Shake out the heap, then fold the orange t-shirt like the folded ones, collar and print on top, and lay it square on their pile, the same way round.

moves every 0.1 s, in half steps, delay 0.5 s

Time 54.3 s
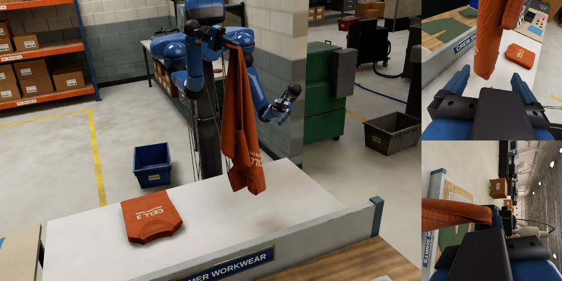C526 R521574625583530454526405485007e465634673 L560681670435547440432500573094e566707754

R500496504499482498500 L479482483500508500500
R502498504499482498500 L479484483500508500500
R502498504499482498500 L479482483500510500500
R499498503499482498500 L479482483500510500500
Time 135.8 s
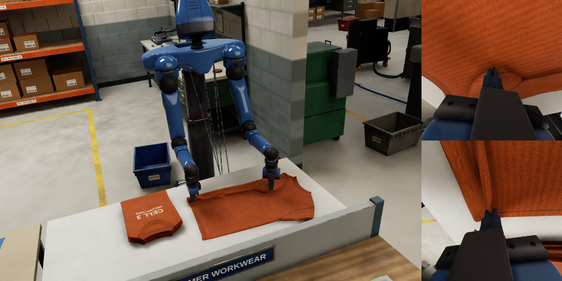C526 R449796667493598520528521406004e430736732 L562790675499600501404499527002e538727750

L497504488
hold
hold
hold
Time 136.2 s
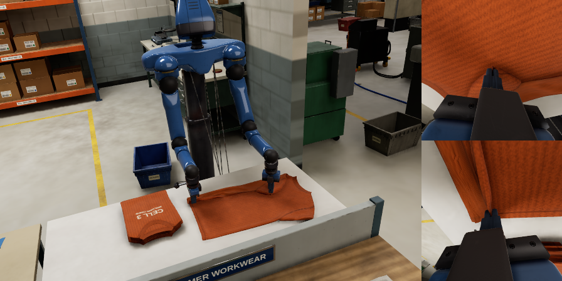C526 R450797664493598520528521406004e431735729 L561793670499600500404499529002e538724746

hold
hold
R499500498 L501504497
R501500497 L502510495
R501500497 L502510495
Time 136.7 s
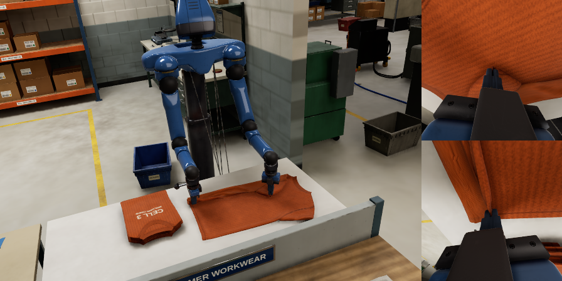C526 R450797664493598520528521406004e431735728 L560793669499600500405499530002e538723744

R501500497 L502510495
R501500497
hold
hold
hold
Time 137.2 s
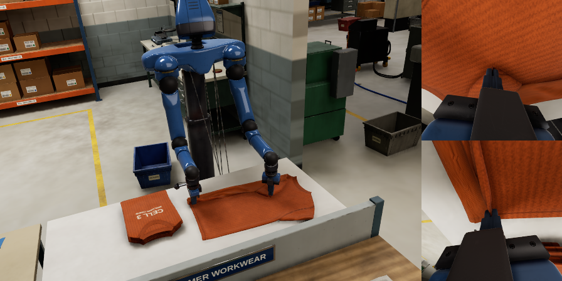C526 R450797663493598520528521406004e431735728 L560795668499600501405499530002e539722743

hold
hold
R500500500500500500539 L500500500500500500526
hold
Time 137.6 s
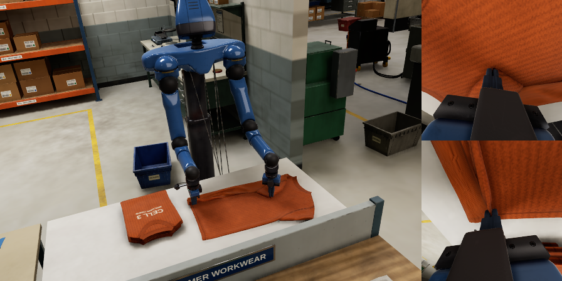C526 R450797663493598520528521406004e431734727 L561796667499600500405499530002e539722742

hold
hold
hold
hold
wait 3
